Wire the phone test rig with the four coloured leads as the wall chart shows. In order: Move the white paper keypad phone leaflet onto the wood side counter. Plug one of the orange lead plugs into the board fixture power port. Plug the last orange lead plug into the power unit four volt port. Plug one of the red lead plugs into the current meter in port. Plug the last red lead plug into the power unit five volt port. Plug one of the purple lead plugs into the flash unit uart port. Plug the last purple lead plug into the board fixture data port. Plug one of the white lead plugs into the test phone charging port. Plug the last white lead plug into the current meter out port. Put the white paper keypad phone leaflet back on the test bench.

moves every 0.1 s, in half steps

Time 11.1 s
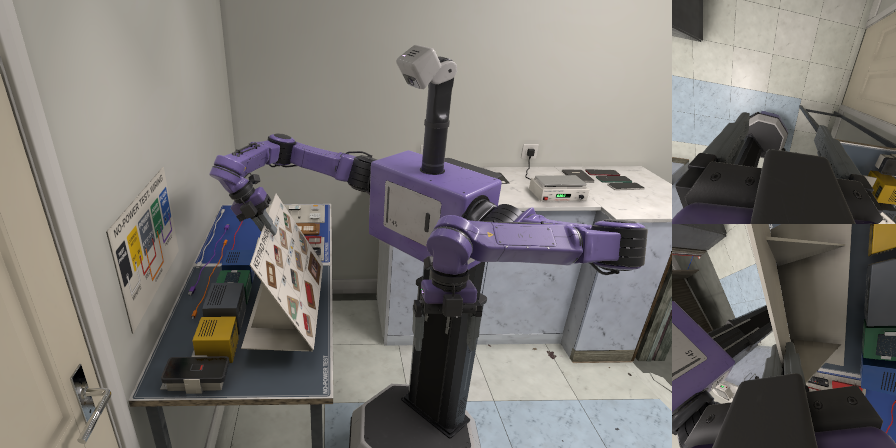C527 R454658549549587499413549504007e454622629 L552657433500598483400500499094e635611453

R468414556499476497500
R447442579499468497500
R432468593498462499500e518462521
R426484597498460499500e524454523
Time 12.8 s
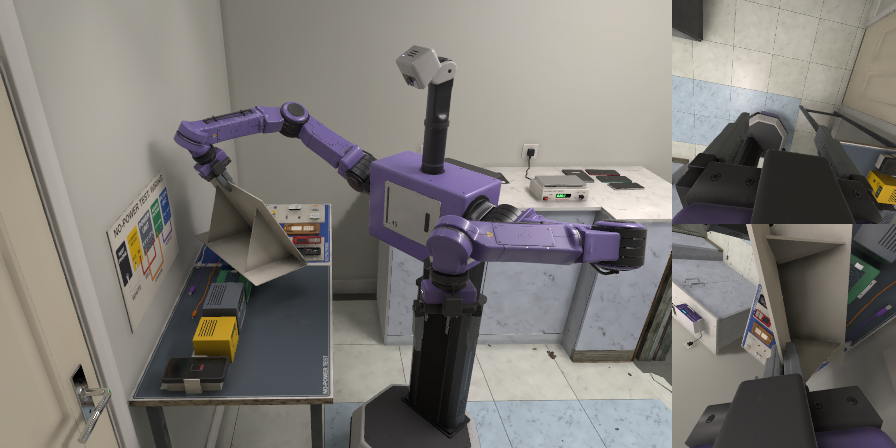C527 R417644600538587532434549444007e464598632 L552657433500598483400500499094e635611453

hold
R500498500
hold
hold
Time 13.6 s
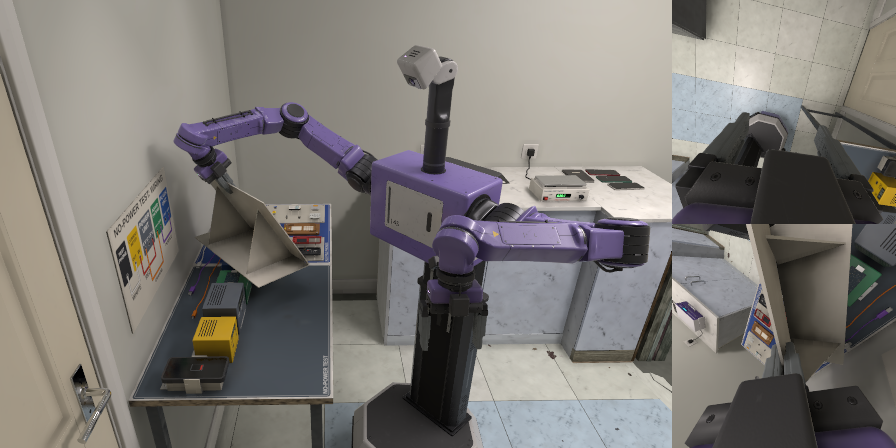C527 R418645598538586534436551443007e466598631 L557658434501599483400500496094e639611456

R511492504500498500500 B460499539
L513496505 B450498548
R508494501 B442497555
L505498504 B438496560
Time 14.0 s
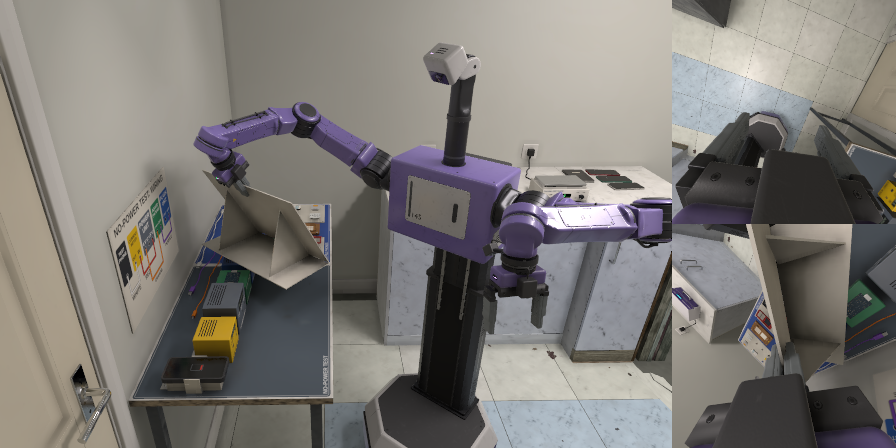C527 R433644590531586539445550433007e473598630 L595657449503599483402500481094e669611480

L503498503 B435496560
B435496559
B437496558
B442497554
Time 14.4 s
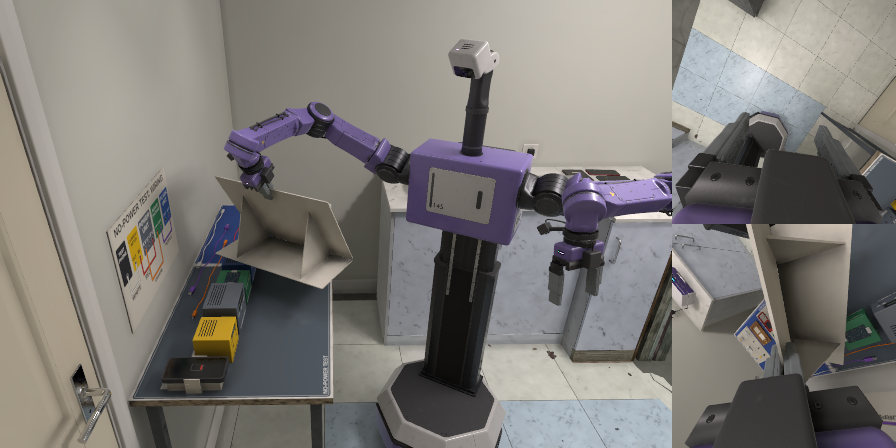C527 R452644584524587544458550424007e483598630 L637657475506598484407499464094e704612518

B448497546
B457498539
B468499529
R495502496 L493502495 B480499517
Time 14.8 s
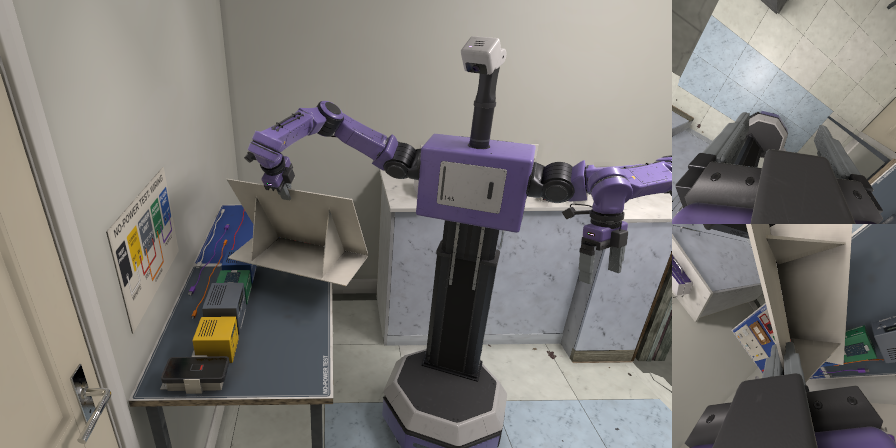C527 R463644583519587546466550420007e491598631 L659657495507598484411499454094e723612547

R494502498 L492502493 B491499507
B498499498
B501499490
B501499483
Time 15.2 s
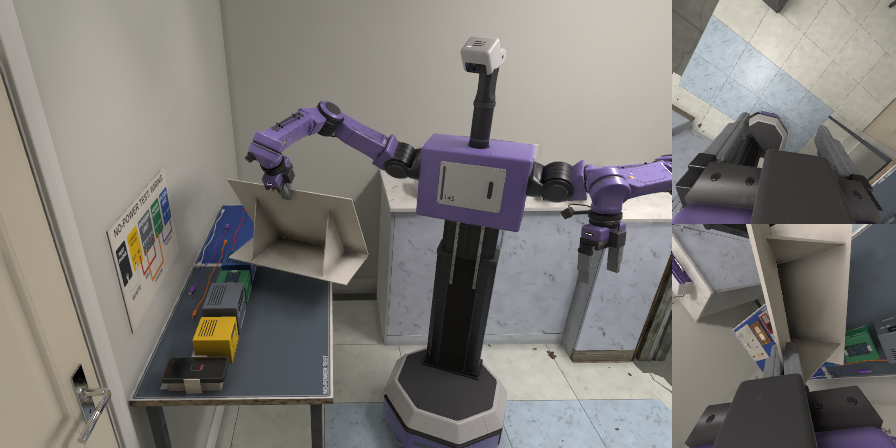C527 R462644586520586546465550421007e491598634 L656657494507599484410500456094e723611549

R501498503 B500499475
R502498505 L501498504 B500499468
R501498504501502498500 B500499461
R499500502 B500499454
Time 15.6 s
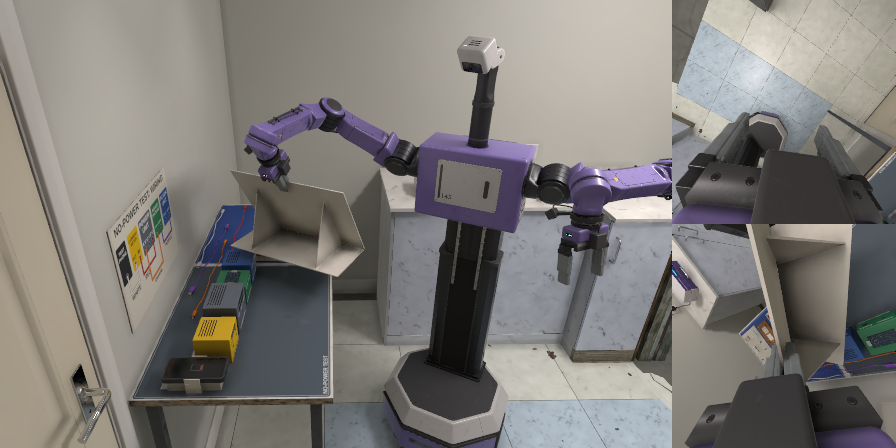C527 R460644600524587544459550424007e492598645 L645657492506598484407500463094e715611540

R497500501 B500499448
L498500499 B500499442
B500499438
B500499433
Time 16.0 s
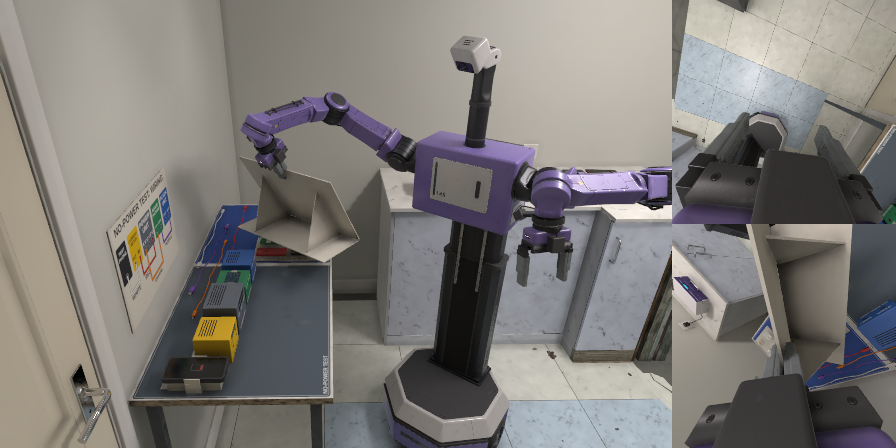C527 R456644627531586540446551432007e497598666 L621657488503599483402500480094e698611524

R501498503 B500499428
B499499424
B499499421
L499500502 B500499419
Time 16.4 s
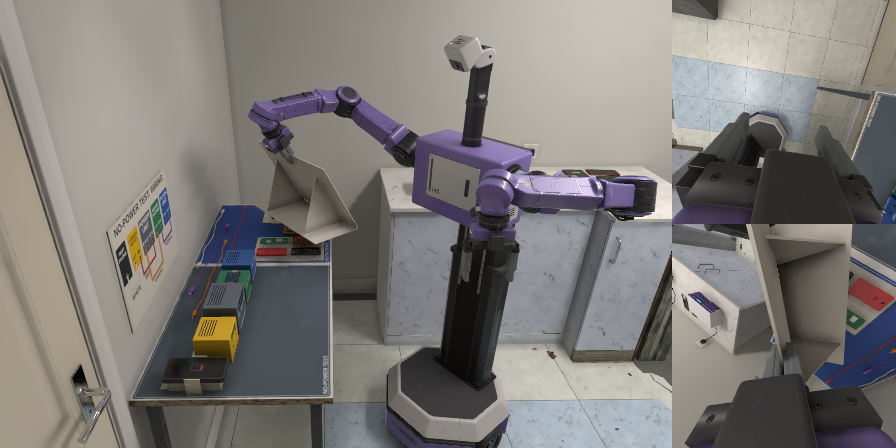C527 R461644668540586530431550448007e508598692 L585657492499599483400500505094e673611509

B500499417
B499499416
B499499415
B499499414
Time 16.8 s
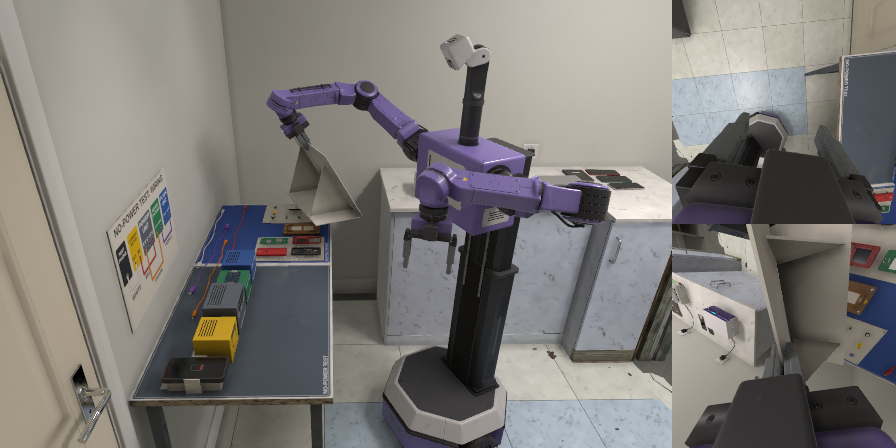C527 R475644706547586519420550467007e527598717 L551657505495599484405500530094e641611499

B499499415
B499499417
B499499419
B499499422
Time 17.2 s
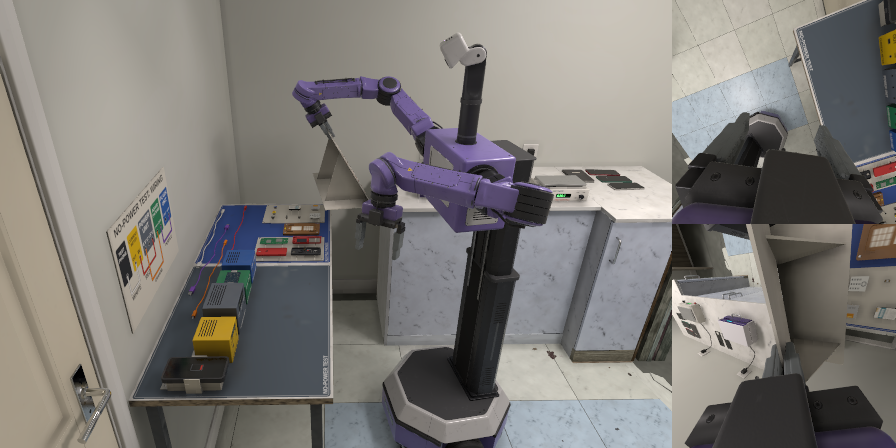C527 R495644735550586508415550485007e552598737 L526657522491599485413500550094e608611497

B499499425
L503498499 B499499429
B499499434
B499499439
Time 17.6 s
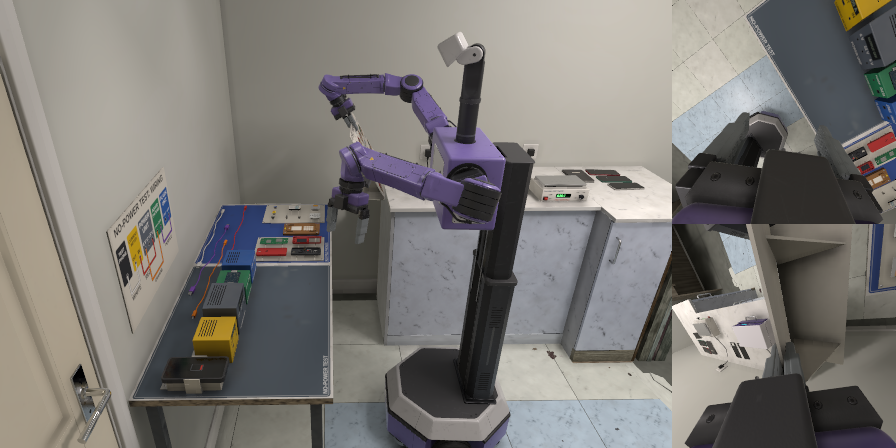C527 R524644760550586496414550506007e576598748 L503657547488598488427500569094e580610502

B499499444
L501500496 B499499450
B499499456
R499498497 B499499463
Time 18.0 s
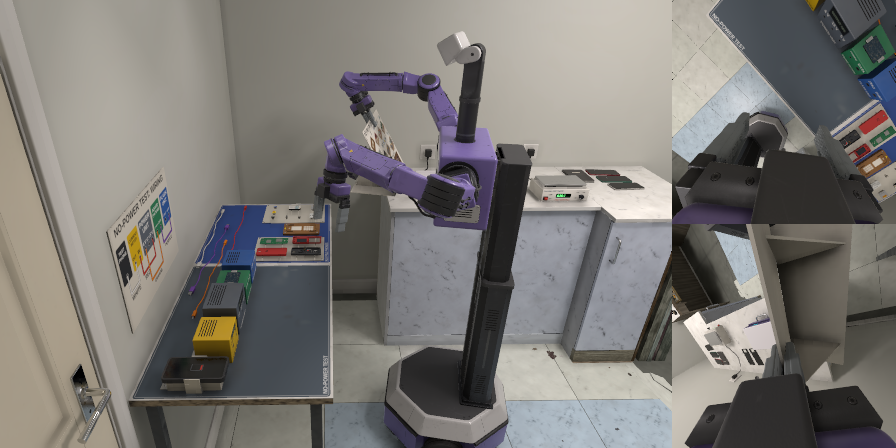C527 R544644772549586489416550518007e595598753 L492657564486598489438500579094e561611509

B499499470
B500499477
L501502496 B500499484
R497498497 B500499492
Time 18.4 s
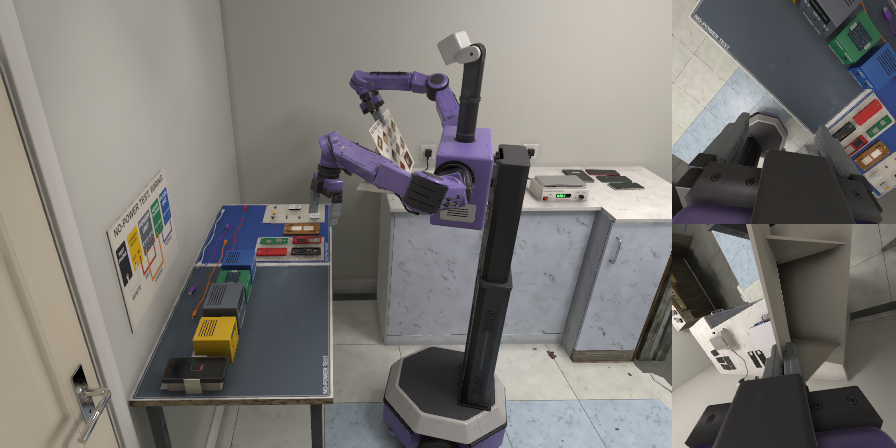C527 R552644777549586486417550523007e604598754 L489657571486598490443500582094e552611514

hold
hold
hold
hold
hold
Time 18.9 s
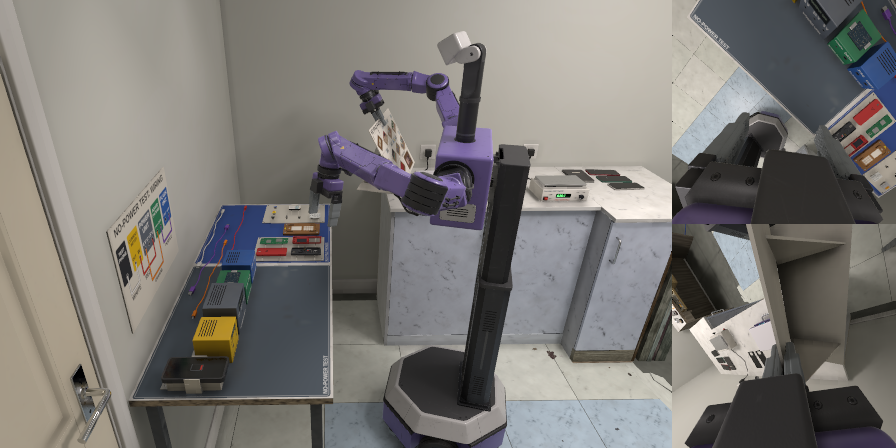C527 R552644776549586486417550523007e604598754 L489657571486598491443500582094e552611514

R508500526500492500500 B500500500
R516504552500482500500
R525510585500470500500
R530518602498464499500
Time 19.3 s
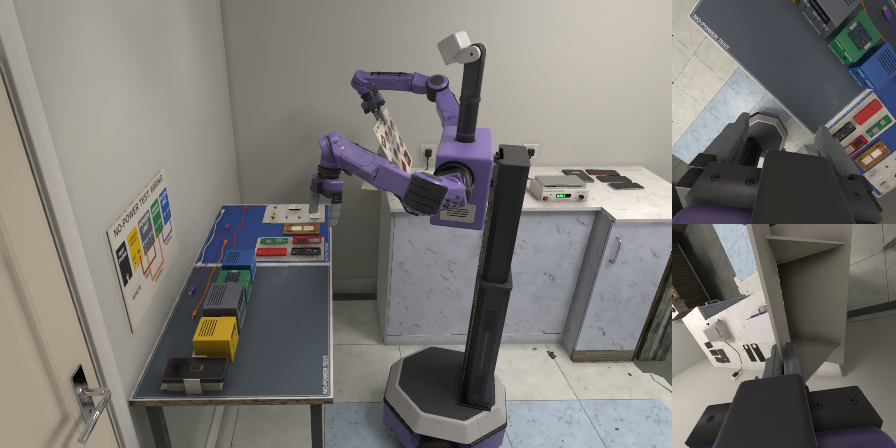C527 R554645784549587491415550515007e604600756 L489657571486599491443500582094e552611514

R528538597499466497500e504544520
R524558576501472498500e508552526
R516576546e513552524
R508584520498492499500e511542517
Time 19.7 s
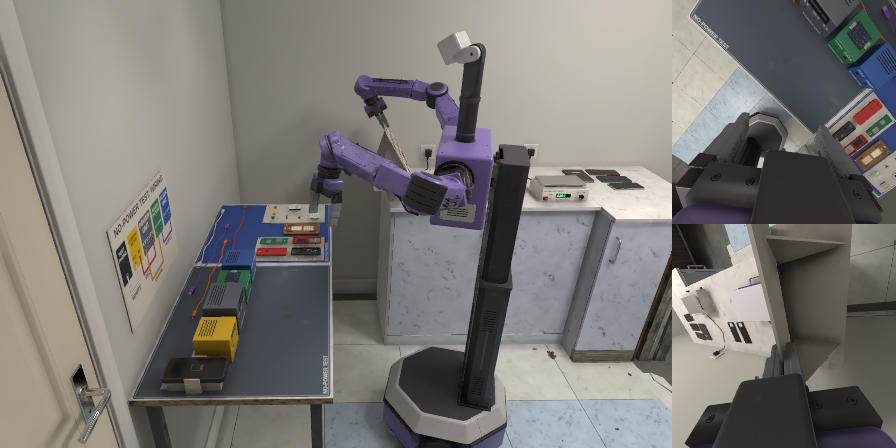C527 R559654799550586501414550500007e606608760 L489657572486598491443500582094e552611514

R503578503498498499500e503526510
R501568498e501516504
R499552497e497512503
R501542498e499514504
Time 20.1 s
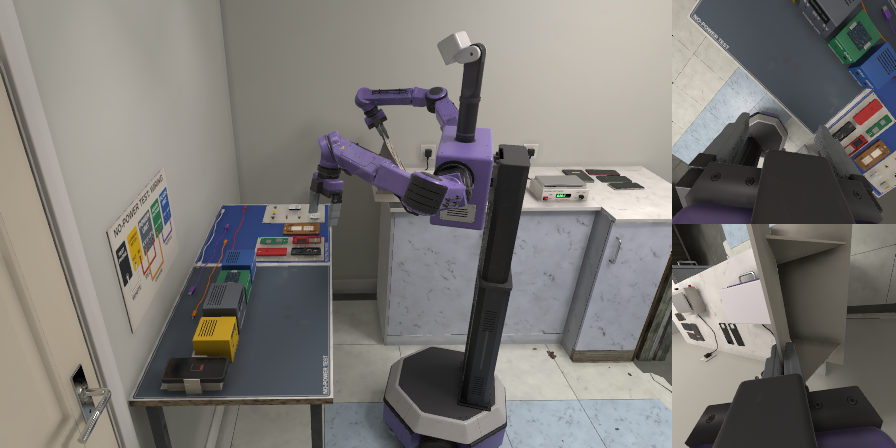C527 R559667800550587501413550499007e606613762 L489657571486598491443500582094e552611514

R500536500e499516504
R500532500e499512502
R501522498
hold
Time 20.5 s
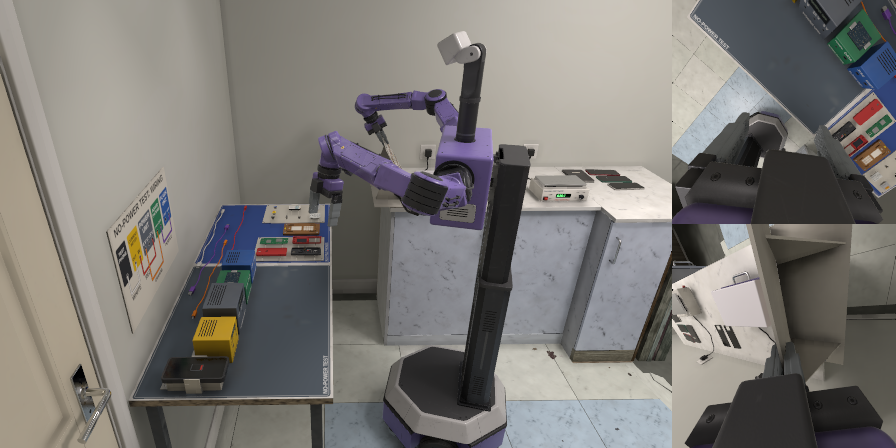C527 R559673800550587501413550499007e606615762 L489657571486598490443500582094e552611514

hold
hold
hold
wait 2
R500500500500500500533
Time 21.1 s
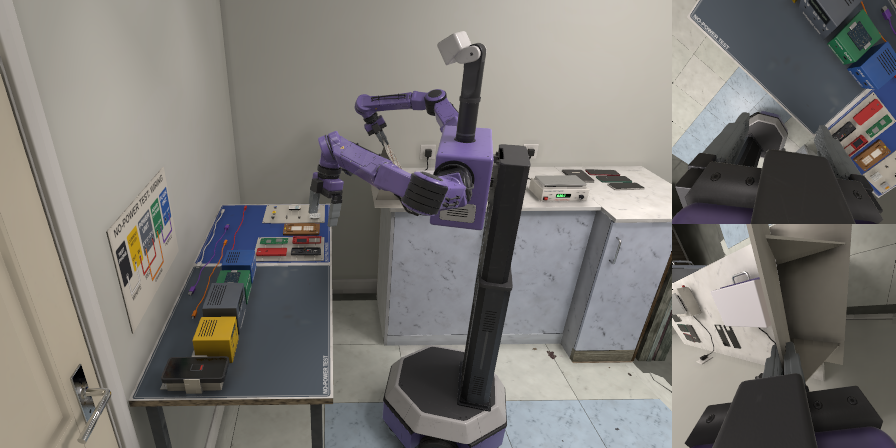C527 R559674800550586501414550499007e606615762 L489657571486598490443500582094e552611514

hold
hold
hold
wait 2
R488478498499500502482 L500500500500500500460
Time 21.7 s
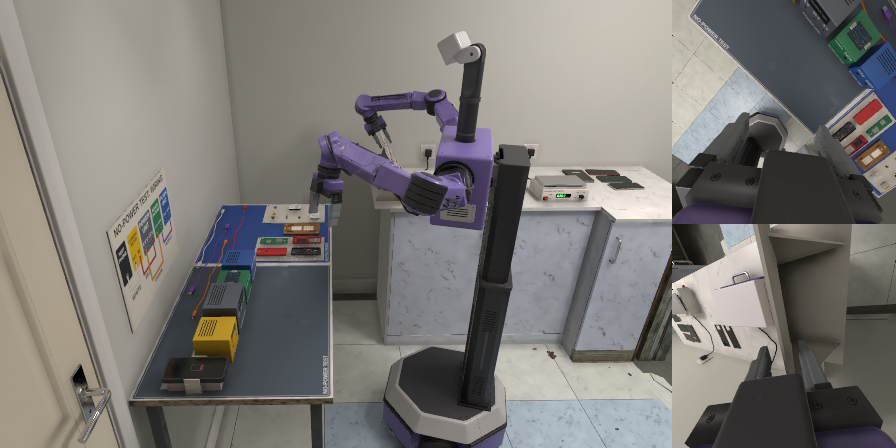C527 R559674800550586501414550499040e606615762 L489657571486598490443500582094e552611514

R473454497499502502500 L500500500500500500460e496506501
R459434490499508502500 L497504503500498500460e493506502
R452430481501518503500 L493510508500498500468e488504504
R451444466503536503500 L488516517500496500500
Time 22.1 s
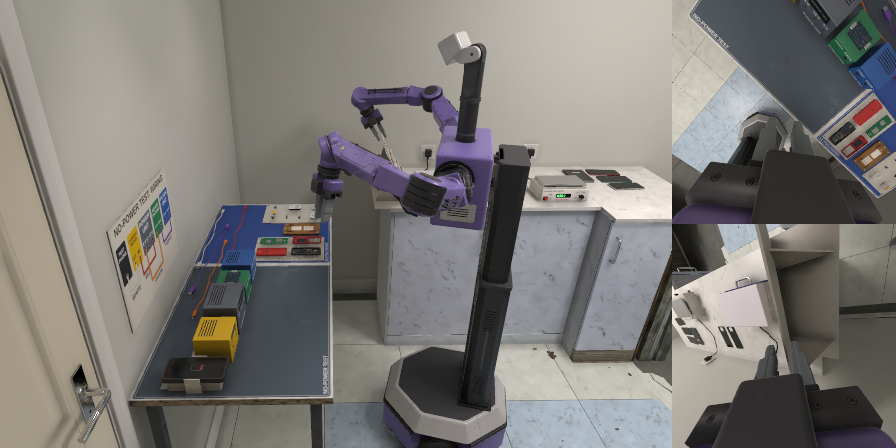C527 R553664798549587499413549503022e600610759 L488658572486598490443500582022e551612514

R454466454504552508500 L484522528500494500500
R462486446504562508500 L482526534500492500500
R465496443505566510500 L481526538500490500500
R467500442505566510500 L481526538502490501500
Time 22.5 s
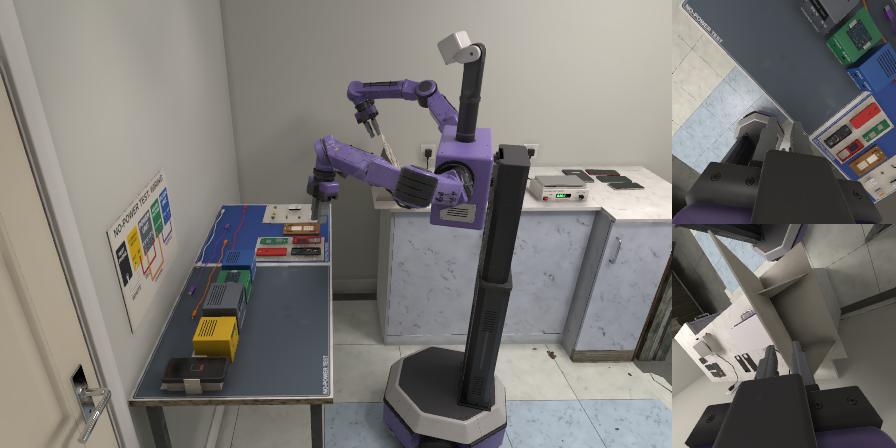C527 R545660789542589485417545534022e595604755 L485662577487598489439500579022e546607518

R465500441505566510500 L479528535502490501500
R465500441505566510500e523488500 L480528533502492501500
R465500441505568510500 L479528535499492502500
R465502443504568512500 L479528535499492502500
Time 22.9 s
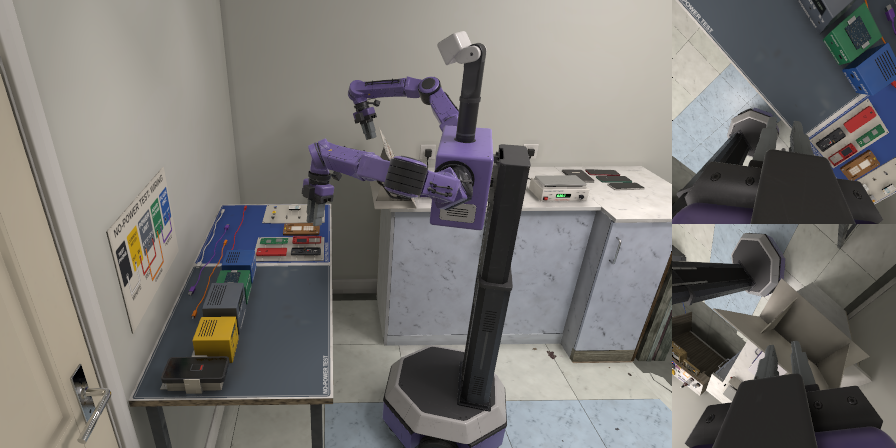C527 R540660780530592475433539563022e598601755 L482667583487599489435500576022e541604525

R464500445504568512500 L481528538500492500500
R464500445502566511500 L481528536502492501500
R464500445503566510500 L479528535502490501500
R464500445505566510500e539486499 L477528534501490503500
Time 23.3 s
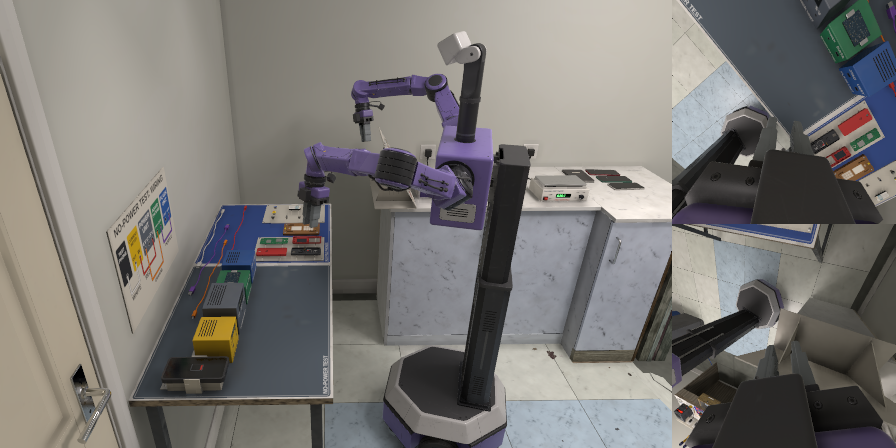C527 R533660769510595469466532588022e604598755 L478672590488599488431500572022e535602532

R463502447505568510500e537484496 L477528534502490501500
R465510450506568508500e530482493 L479528535500492500500
R465516450507568505500e517474487 L481528536500492500500
R467528450508566501500 L479528535499492502500
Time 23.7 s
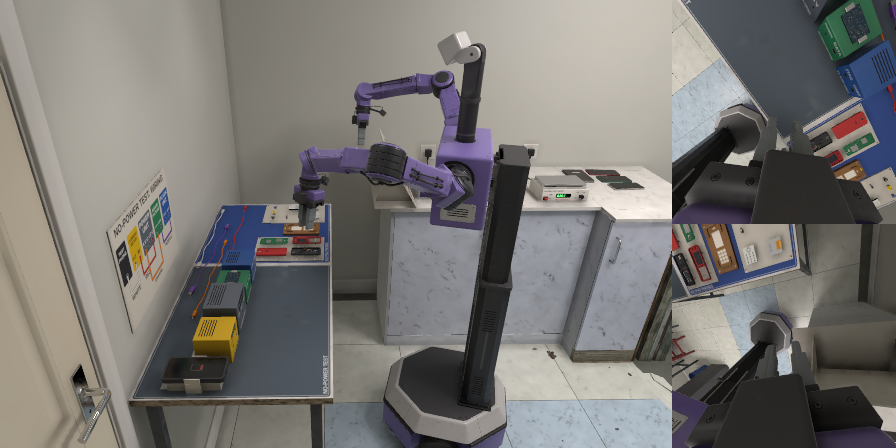C527 R527661761494596472500528596022e610594753 L474677596489599487427500568022e530601540

R467538450510566497500 L479528535501492503500
R468544451508566494500 L479528535502490501500
R470546452509566493500 L479528535502490501500
R472548452509566493500 L479528535502490501500
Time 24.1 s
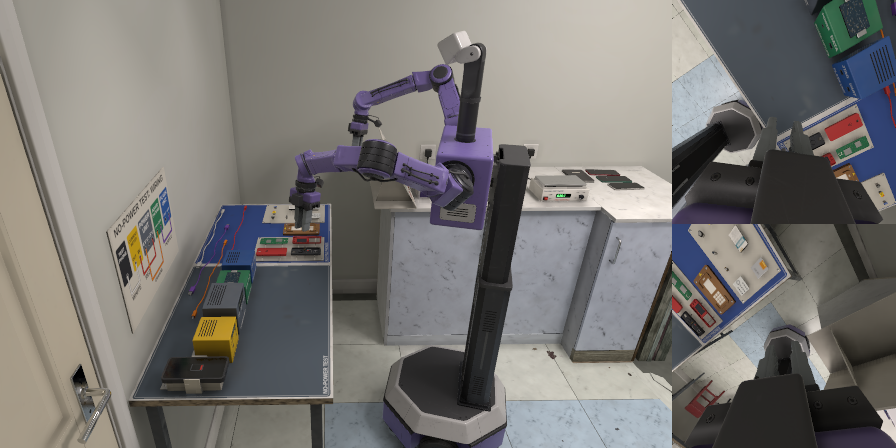C527 R520669751486597482544522587022e605587747 L470682603489598487423500563022e525601547

R472548452509566493500 L479528535500492500500
R473548450509566493500e435466437 L479528535500492500500
R471550450509566493500 L479528537500492500500
R471550450509566493500 L479528535499492502500
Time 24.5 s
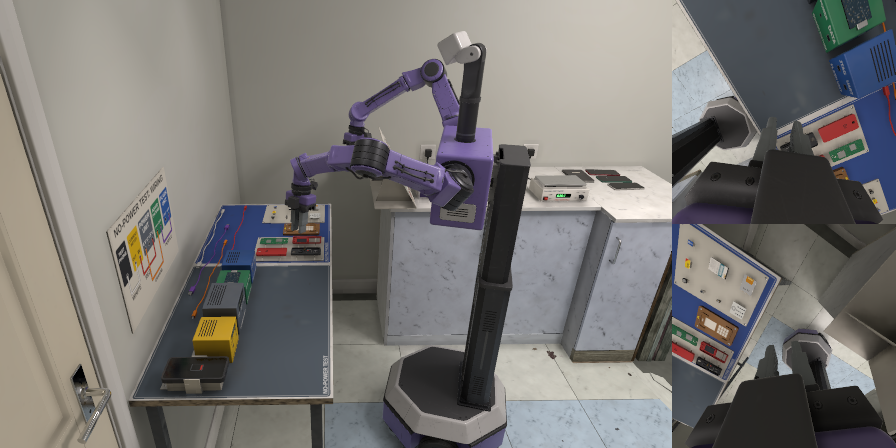C527 R515678742487599494576514563022e594580736 L467688609490598486419501559022e521603556

R473548450509566493500 L479528535501492503500
R473548450509566493500 L479528535502490501500
R475546451508566494500 L479528535502490501500e482526540
R473546450508568494500 L481528538500492500500e481530542
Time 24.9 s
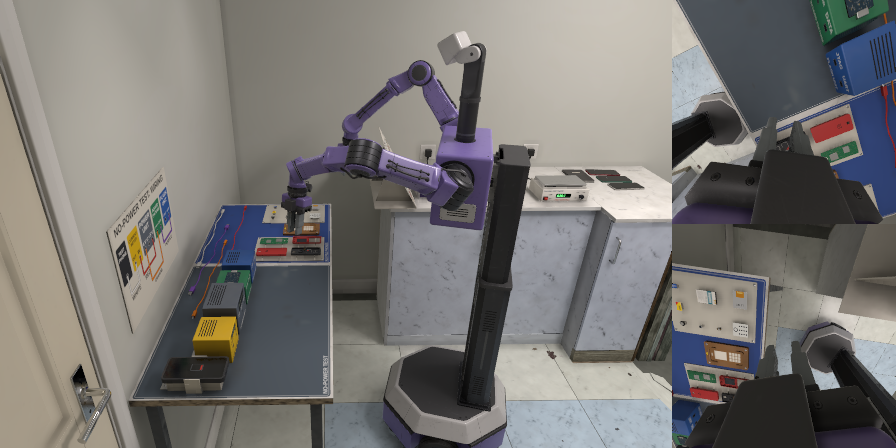C527 R510687734491600504596507528022e579579720 L463693615491599485416500554022e518607564

R475548451509568493500 L479528537499492502500
R475548449509566493500 L479528535499492502500
R475548449509564493500 L479528535502490501500
R477544452509562493500 L482526534502492501500
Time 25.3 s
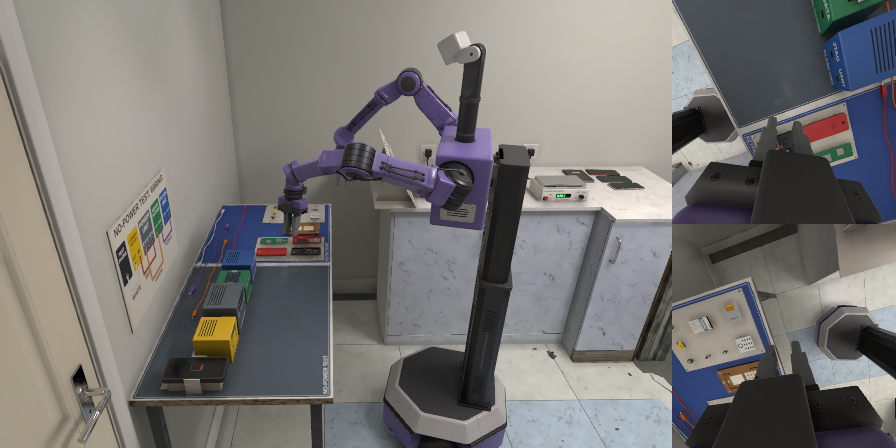C527 R506695725500599512599502487022e566584704 L459698622491598485413500549022e515612572

R480540455508556494500 L483524530500492500500
R485532465508546496500 L487518525
R488522473505532498500 L492514518500496500500
R495512485503518499500
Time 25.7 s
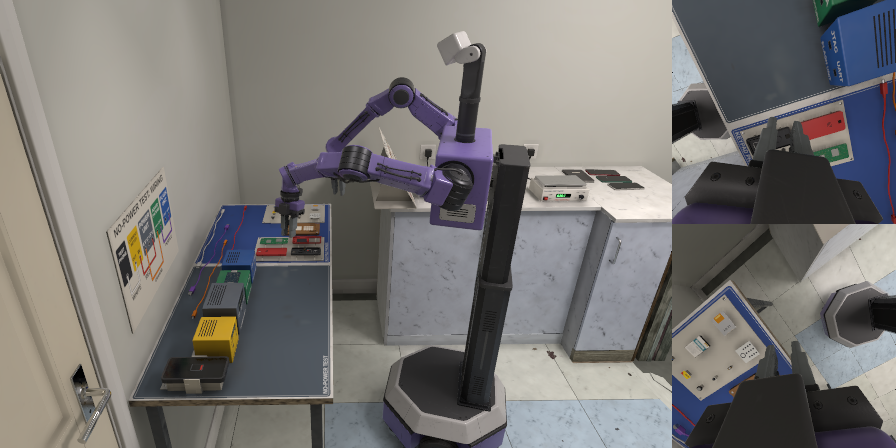C527 R502701718507599516591500458022e559591693 L456702627493598484411501546022e514616578

R498504493500508500500 L499502504
hold
hold
L500500500
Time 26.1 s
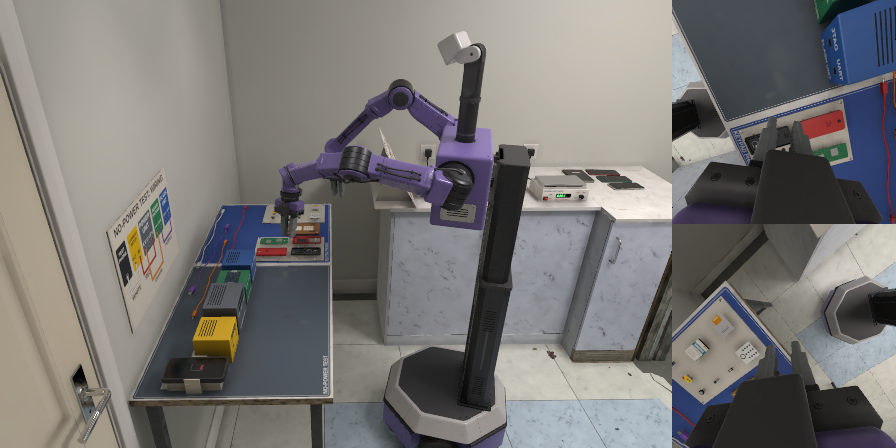C527 R502702717508599515589500454022e558592693 L456702627492599485411500546022e514616579

B505500504
B514500511
B525500519
L493506502500500500500 B535501527
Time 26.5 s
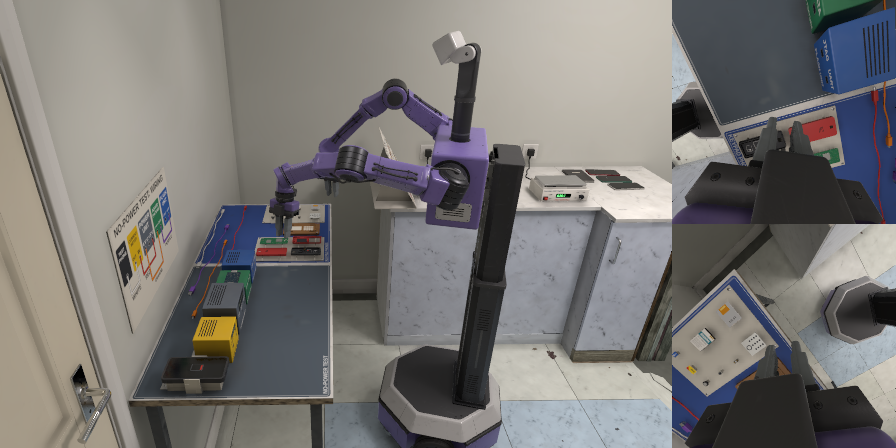C527 R496701716507599516590501457022e551592693 L452701625492598484410500544022e509616578

L492506499 B544502535
R492504497 B551502540
L498502495 B557502542
B562503545
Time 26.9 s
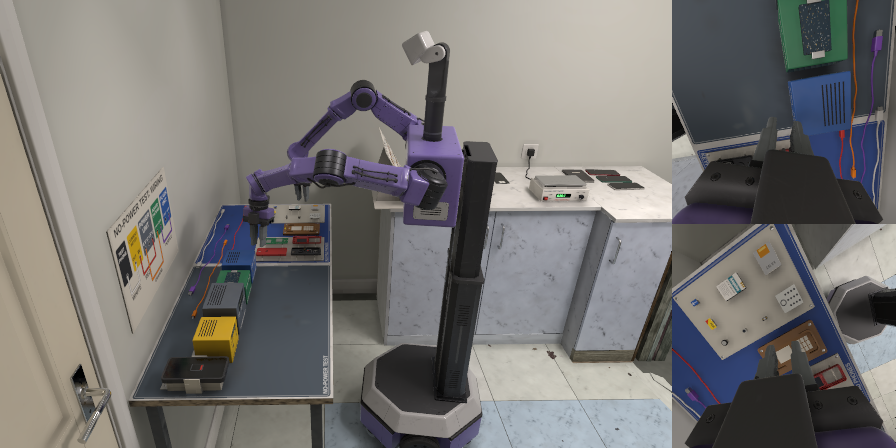C527 R465702706505599516594500467022e524592690 L432702611494598484406500533022e495616570

B565503548
B566503548
B566503548
R501498498 B564503547
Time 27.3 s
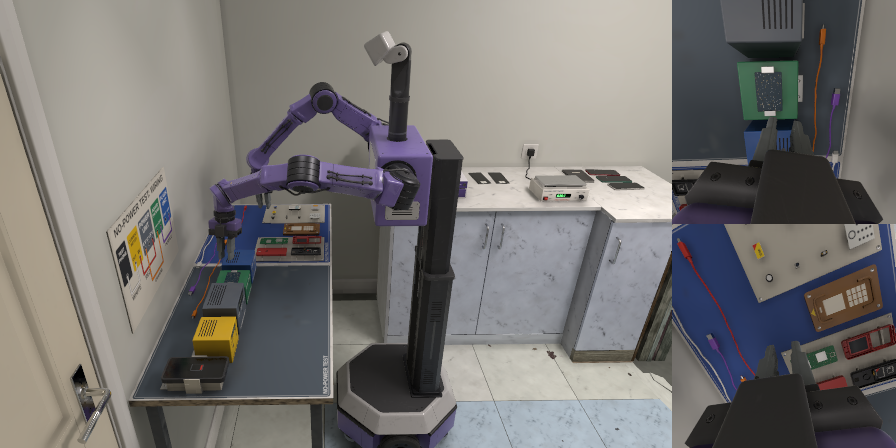C527 R427702689503599517598500481022e488592681 L409702589497598483402500519022e477616559

B560503543
B554502539
B548502534
L504496501 B540502528
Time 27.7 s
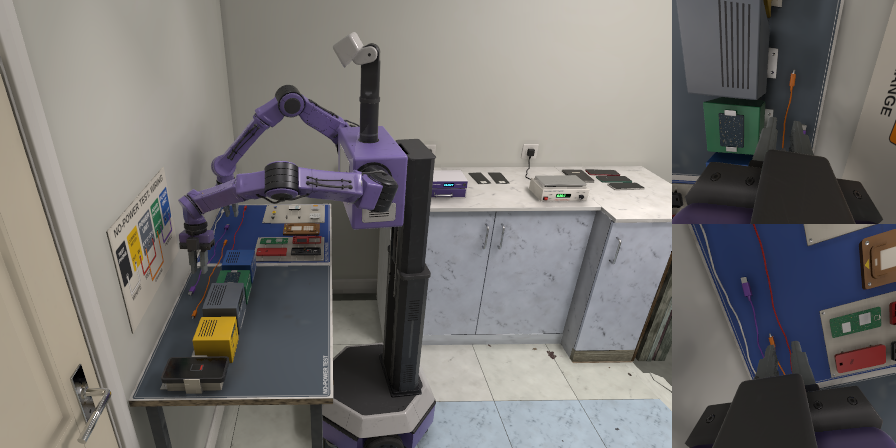C527 R395702668501598517600500495022e460592670 L390702567499598483400500506022e464616547

B530501521
R506498502 L504496501 B520501513
R506496506e497498508 L505494504 B510501507
R506496506e497498508
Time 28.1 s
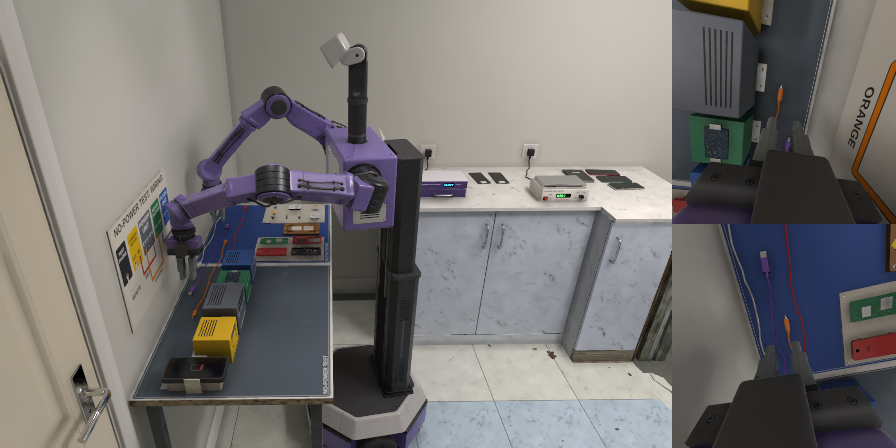C527 R387702662501598517600500498022e449592665 L385702561500599483400500502022e459616542

Re498498506
hold
hold
hold
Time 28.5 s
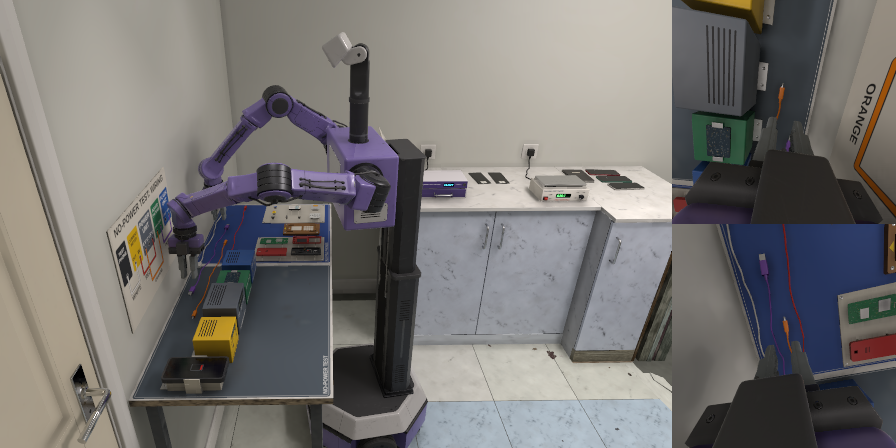C527 R388702662500599517600500498022e449591666 L386702561499598483400500502022e459616543

R501522496 L506522489500498500500 B500500500
R506544496 L514544479
R506572500 L514572473500496500500
R504588506 L509590474e493548491
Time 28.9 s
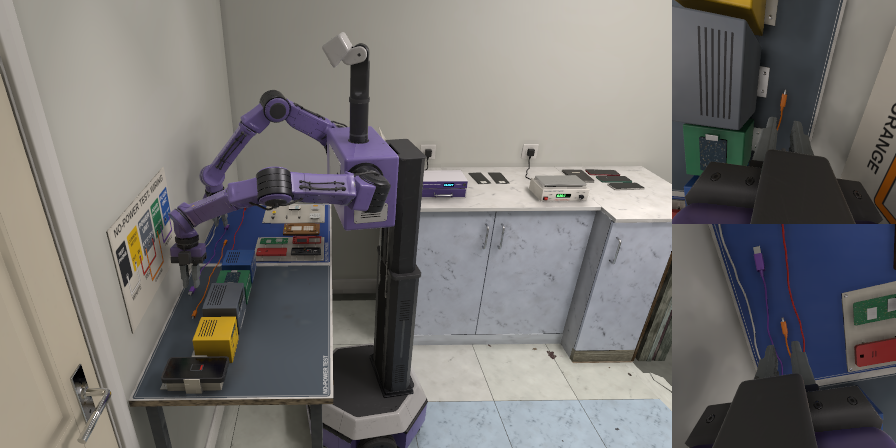C527 R389710662500599517600500498022e446595664 L388710558500598483400500501022e458618541

R500594511 L503596478
R500586513 L500588483
R500570513 L500568489
R500552511 L503552492
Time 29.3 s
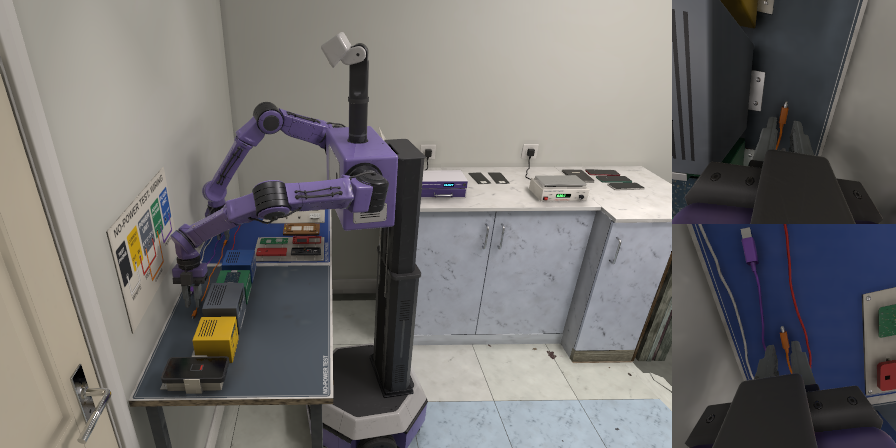C527 R388725664501598517600500498022e441605663 L388725555500598483400500500022e457628542

R501544509 L503542492
R502538507 L503540492
R501526504 L499526496
hold
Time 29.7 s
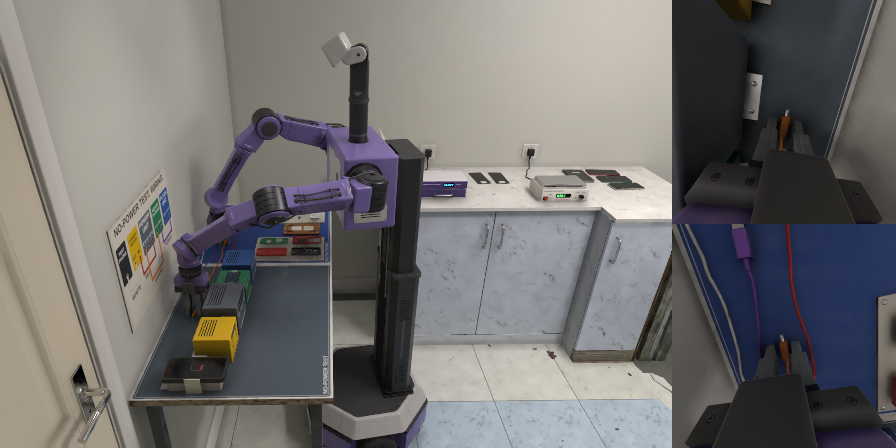C527 R389731665500599517600500498022e439610663 L388731554500598483400500500022e456632543

hold
L500500500
hold
R500500500500502500478 L500500500500500500478
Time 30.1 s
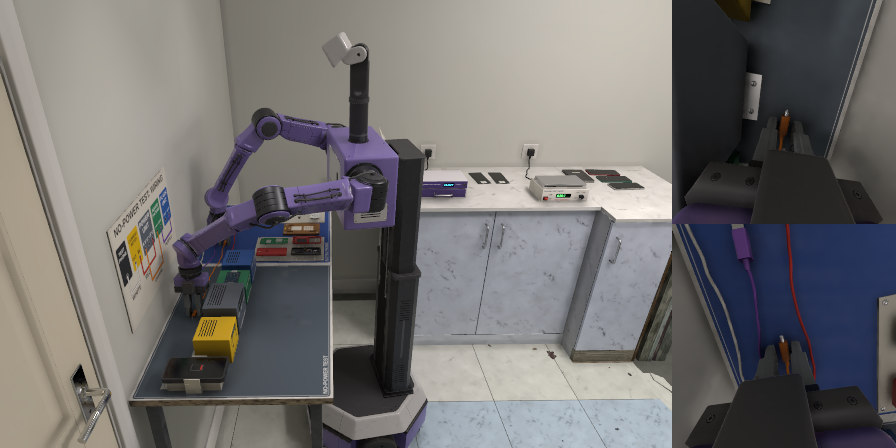C527 R389731665500599517600500498022e438610663 L388731554500598483400500500020e456632543

hold
hold
hold
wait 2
R501474496500498500500 L499474502e503488492
